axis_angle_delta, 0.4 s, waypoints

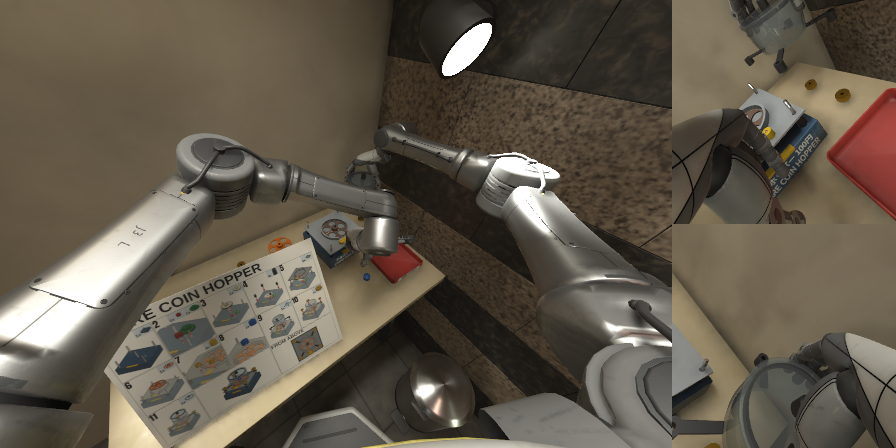R 827 -234 162, 0 0 -100, 70 72 0, 104, tips 9 -12 130, 26 114 132, 7 111 136, -11 112 131. L 557 -165 78, 0 0 -100, -99 -16 0, 23, tips 14 -23 134, 17 -78 136, 7 -47 80, -11 -43 71. Base. Head -10 44. Camera 139 -17 647, 71 -12 -70, -17 -99 0

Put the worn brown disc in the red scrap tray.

right position: 0.0 0.0 0.0; gripper: 9.4; thumb: -0.6 1.0 0.1; index: -0.1 -1.2 0.4; middle: 0.0 -1.1 0.1; ring: 0.0 0.0 0.0
left position: 7.9 3.7 5.5; rotation: 0.03 0.02 -1.00 5.0; gripper: 2.3; thumb: -0.1 0.0 0.0; index: 0.0 0.0 0.0; middle: 0.0 0.0 0.0; ring: 0.0 0.0 0.0
base: 0.0 0.0 0.0
head: 0.0 0.1
